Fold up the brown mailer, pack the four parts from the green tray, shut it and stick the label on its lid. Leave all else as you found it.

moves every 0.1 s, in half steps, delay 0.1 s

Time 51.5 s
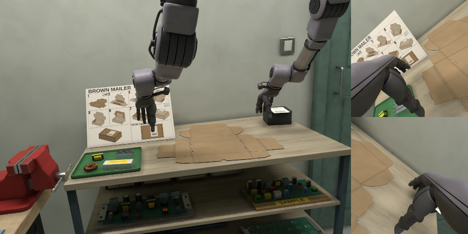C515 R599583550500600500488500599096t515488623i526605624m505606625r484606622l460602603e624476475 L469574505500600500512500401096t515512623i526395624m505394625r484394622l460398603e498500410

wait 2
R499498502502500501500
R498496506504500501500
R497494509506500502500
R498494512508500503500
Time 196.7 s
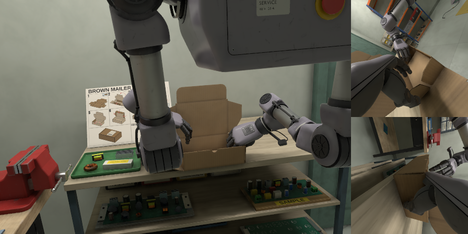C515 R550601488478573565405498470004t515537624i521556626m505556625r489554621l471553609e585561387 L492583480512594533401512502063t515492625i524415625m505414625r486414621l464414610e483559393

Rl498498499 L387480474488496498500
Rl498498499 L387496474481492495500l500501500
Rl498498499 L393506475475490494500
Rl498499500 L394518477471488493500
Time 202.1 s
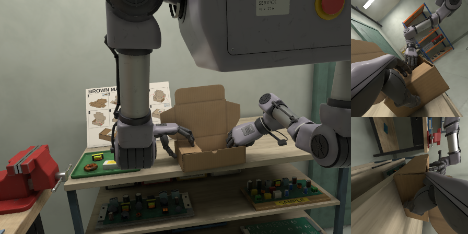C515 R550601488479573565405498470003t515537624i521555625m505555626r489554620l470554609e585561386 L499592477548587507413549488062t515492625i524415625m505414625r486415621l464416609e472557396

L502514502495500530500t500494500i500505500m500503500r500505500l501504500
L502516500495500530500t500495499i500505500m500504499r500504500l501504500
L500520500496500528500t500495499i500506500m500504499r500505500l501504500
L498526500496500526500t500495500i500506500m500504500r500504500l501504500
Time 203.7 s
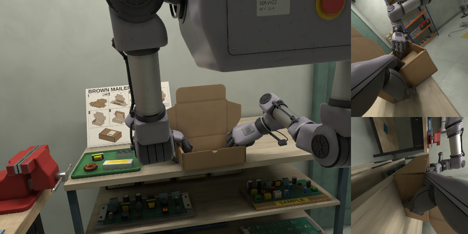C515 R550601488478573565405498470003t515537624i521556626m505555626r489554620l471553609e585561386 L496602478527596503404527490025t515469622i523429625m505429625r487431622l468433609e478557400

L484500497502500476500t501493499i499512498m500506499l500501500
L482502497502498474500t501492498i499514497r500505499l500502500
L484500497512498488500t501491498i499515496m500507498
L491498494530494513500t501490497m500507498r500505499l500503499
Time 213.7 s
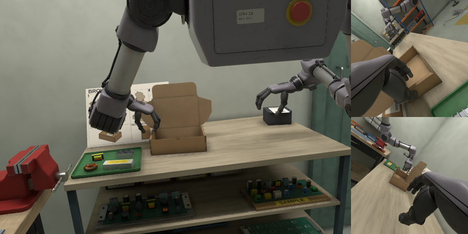C515 R590570514459591506410459514062t515508624i524585625m505586625r486586621l464586610e632551432 L464581518510599509401511498036t515478624i523427626m505428625r487428621l466426609e445545437

hold
hold
Lt500504501i500495501m500498501r500501500
Lt499514502i501485502m500490502r501511495l501507499
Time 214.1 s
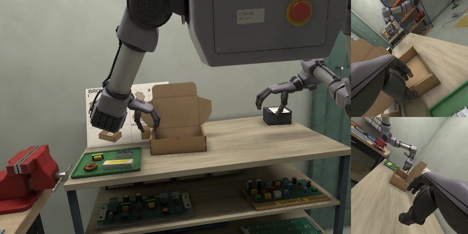C515 R591570514459591506410459514062t515508624i524585625m505586625r486586621l464586610e632551432 L464581517510599507401510497037t515479625i523427626m505427625r487428621l466426609e446545438

Lt500525500i502474500m500478501r502529475l505525490
Lt500528498i502475498m500472500r502531455l507535471
Lt500521496m500476498r501518457l505528456
Lt500511498i501492498r500505473l501510464
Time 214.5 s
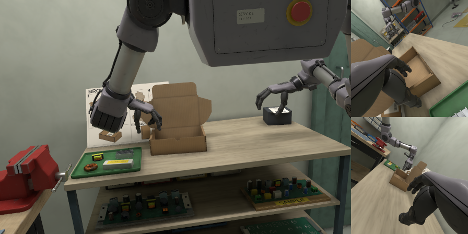C515 R591570514459591506410459514062t515508624i524585625m505586625r486586621l464586610e632551432 L464581517510599507401510497082t515501625i525403627m505407627r489456597l471451598e446545438

Lm500495499r500500487l500501482
Ll500501495
Ll500500496
Ri500501501
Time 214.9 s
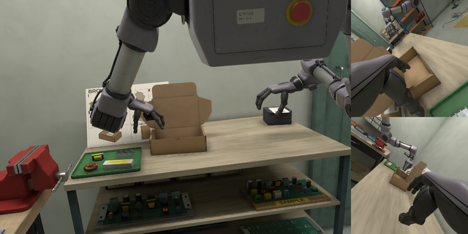C515 R591570514459591506410459514062t515508624i524585625m505586625r486586621l464586610e632551432 L464581517510599507401510497096t515512623i526395624m505394625r489460567l473463563e446545438

Rt500495501i501506501m500503500r501493499l500499500 Ll500499498
Rt500488501i501510502m500510501r502473490l504482499
Rt500483499i502516499m500516500r503456466l508462487
Rt501485498i501514498m500517500r502463450l509454462
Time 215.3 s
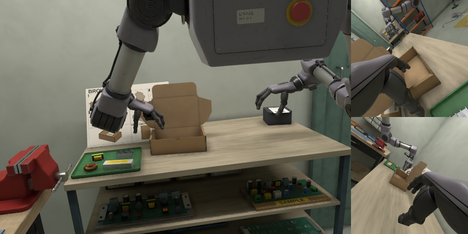C515 R591570514459591506410459514073t515503625i525592626m505589626r487576619l465581610e632551432 L464581517510599507401510497096t515512623i526395624m505394625r489460567l473462559e446545438

Rr501482457l505471454
hold
Rt500499500r500501493l500500486
Rl500500495
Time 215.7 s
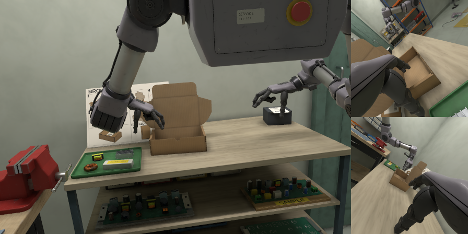C515 R591570514459591506410459514096t515488623i526606624m505606626r489540568l473536565e632551432 L464581517510599507401510497096t515512623i526395624m505394625r489460567l473462560e446545438

Rl500501497 L478498474498492502500t500492502i500503501m500504500
L440498428494480508500t500488501i499507501m500507500
L418498396488472514500t500486501i499510501m500510500
L424498398484470518500t500488500i499510500m500511500
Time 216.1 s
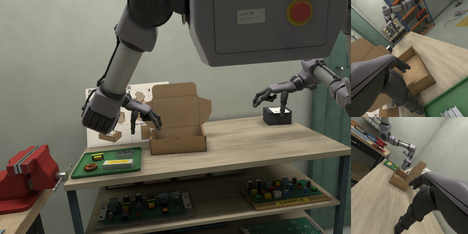C515 R591570514459591506410459514096t515488623i526606624m505606626r489540566l473537560e632551432 L458581511507600506401508491093t515506624i526398625m505397625r489460567l473462560e438543429

L442500416486456520500t500490500i499509500m500511500
L460504434492436518500t500495500i499510500m500511500
L472510442498424516500t500496500i500504500m500505500
L480514454502424514500i500503500m500505500
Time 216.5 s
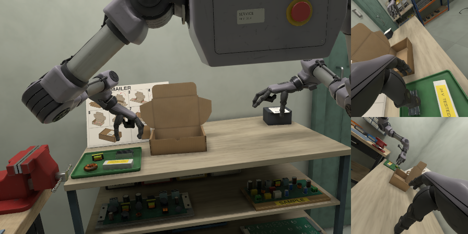C515 R591570514459591506410459514096t515488623i526606624m505606626r489540566l473538560e632551432 L445581492493600496410492458067t515493624i524411626m505411625r489460567l473462560e415523406

L486516462506426512500t500499500i500499500m500501500
L490520466512426508500t500493500i500503500m500504500r500499498l500500499
L490526468518424502500t500499500i500501500m500501500r500499499l500500501
L488534472528418486500t500499500i500499500m500501500l500500501
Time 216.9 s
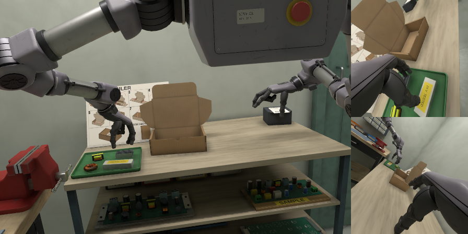C515 R591570514459591506410459514096t515488623i526606624m505606626r489540566l473538560e632551432 L441585483486599494445487417061t515490624i524413626m505415625r489460566l473462559e407503396

L488538478536416472500t500502500i500502500r500500501l500500501
L490528484526442476500
L496514492512474488500t500501500l500500499
hold
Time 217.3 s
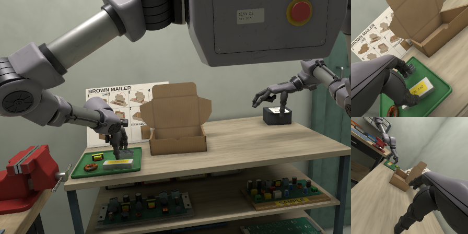C515 R591570514459591506410459514096t515488623i526606624m505606626r489540566l473538560e632551432 L440591479500600509494509401059t515489624i524416626m505416625r489460566l473462560e417514378

hold
hold
hold
L498500502
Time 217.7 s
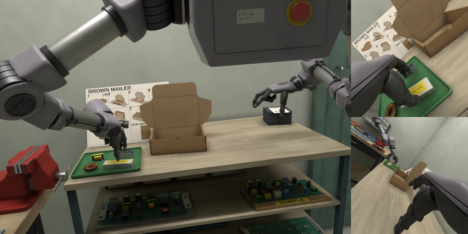C515 R591570514459591506410459514096t515488623i526606624m505606626r489540566l473538560e632551432 L439591479501599510496510401059t515490624i524416626m505416625r489460566l473462559e418515377

L498500502
hold
hold
L498530500
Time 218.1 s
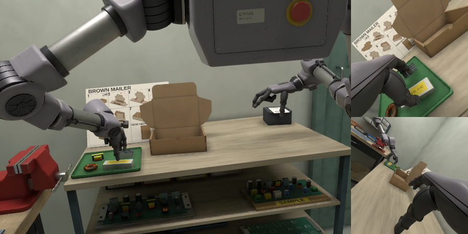C515 R591570514459591506410459514096t515488623i526606624m505606626r489540566l473538560e632551432 L439591479501599510497510401059t515490624i524416626m505416625r489460566l473463559e418515377

L498558500
L504556500
L502534500
L498514500500500502500
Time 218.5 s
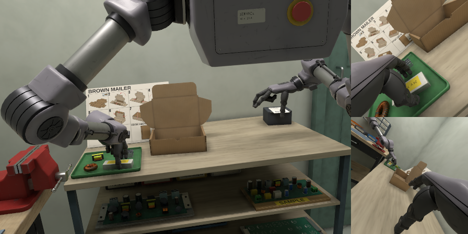C515 R591570514460591506410459514096t515488623i526606624m505606626r489540566l473538560e632551432 L439601479501599510496510401059t515490624i524416626m505416625r489460566l473463559e428527374

L500504500
hold
Lt500498500i500501500m500502500
Lt500495500i500504500m500505500
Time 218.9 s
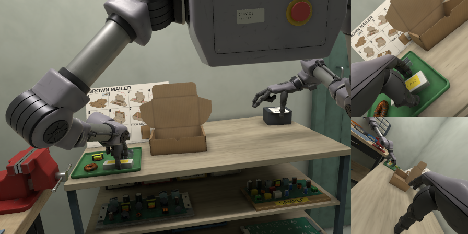C515 R591570514459591506410459514096t515488623i526606624m505606626r489540566l473538560e632551432 L439601479500599510496510401059t515490624i524417626m505416625r489460566l473463559e431530374

Lt500492500i499508500m500508500
Lt500488500i499510500m500510500
Lt500488500i499511500m500511500
Lt500489500i499506500m500505500
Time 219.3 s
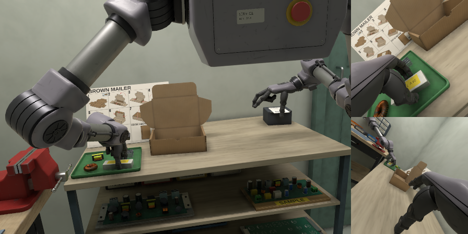C515 R590570514459591506410459514096t515488623i526606624m505606626r489540566l473538560e632551432 L439601479500600510496510401043t515483624i523425626m505425625r489460566l473463559e431529374

Lt500503500i500505500m500505500
Lt501496499i500503499m500502499r500500499
Lt501489497i499507498m500506498r500500497l500500498
Lt502480495i499509497m500507497
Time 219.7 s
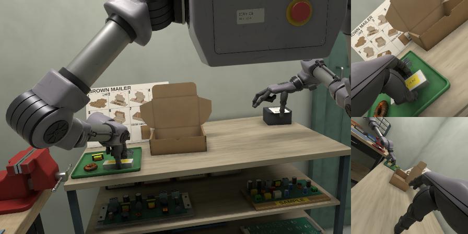C515 R591570514459591506410459514096t515488623i526606624m505606626r489540566l473538560e632551432 L439601480500599510496510401036t515481624i523430626m505430625r489460566l473462559e431530374

Lr500500497l500500497
Lt502480496i499511498m500509498r500500497
Lm500509497l500500498
Lr500500497l500500498
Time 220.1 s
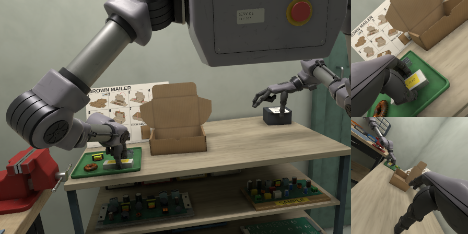C515 R591570514459591506410459514096t515488623i526606624m505606626r489540566l473538560e632551432 L439602479500599510496510401033t515479624i522431626m505431625r489460561l473462556e431530373

Lr500500497l500500498
L500494500498500500500
L500466502488502504500r500499497l500499498
L500434506478508510500
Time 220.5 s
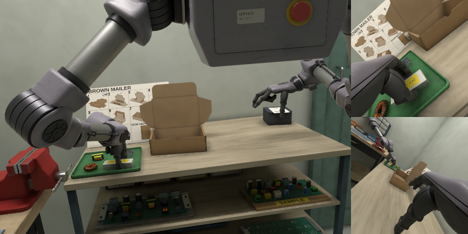C515 R591570514459591506410459514096t515488623i526606624m505606626r489540566l473538560e632551432 L439601479500600509496509400033t515479624i522431626m505431625r489460559l473462554e430529374

L502428514472534510500
L506444518472564504500r500499499l500499498
L508460524478576498500
L510464532484578494500
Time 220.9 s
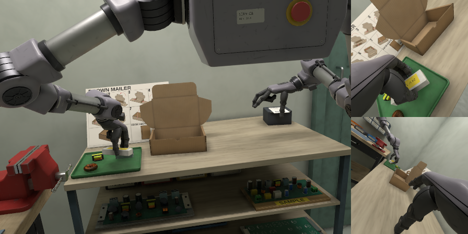C515 R591570514459591506410459514096t515488623i526606624m505606626r489540566l473538560e632551432 L440588481494599491466490407033t515479624i522431626m505431625r488458556l473461552e412511387

L514470538494576490500
L520472542502580486500
L522478546508582486500
L528482546510582488500
